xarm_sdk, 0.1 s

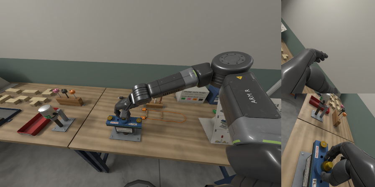R 424 -16 993, 0 0 -100, 68 73 0, 33, tips 14 23 124, 24 71 126, 7 71 126, -10 41 65, -22 40 59. L 332 185 1447, 71 -70 -8, -70 -68 -19, 96, tips 15 12 123, 21 -106 124, 4 -106 125, -13 -107 122, -28 -104 102. Base. Head -15 38. Camera 84 -21 1428, 75 -21 -63, -26 -97 1
right.set_servo_cartesian([423.8, -15.7, 992.7, 180.0, 0.1, 136.8])
right.set_gripper_position(295)
right.move_thumb(14.4, 22.8, 124.3)
right.move_index(24.0, 70.9, 125.5)
right.move_middle(6.6, 71.2, 125.6)
right.move_ring(-10.0, 40.6, 64.9)
right.move_little(-22.0, 39.6, 59.1)
left.set_servo_cartesian([332.5, 185.0, 1447.3, -113.0, -77.9, -112.4])
left.set_gripper_position(850)
left.move_thumb(15.1, 12.0, 123.1)
left.move_index(21.1, -105.6, 124.2)
left.move_middle(4.0, -106.2, 125.3)
left.move_ring(-12.6, -106.9, 121.5)
left.move_little(-28.1, -104.4, 102.2)
base.move(0.0, 0.0, 0.0)
head.move(-15.0, 37.9)

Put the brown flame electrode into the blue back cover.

right.set_servo_cartesian([424.0, -16.6, 1009.2, 179.9, 0.3, 136.8])
right.set_gripper_position(291)
right.move_thumb(14.4, 22.9, 124.3)
right.move_index(24.0, 71.5, 125.5)
right.move_middle(6.6, 71.3, 125.6)
right.move_ring(-10.0, 40.7, 65.1)
right.move_little(-20.8, 39.7, 59.1)
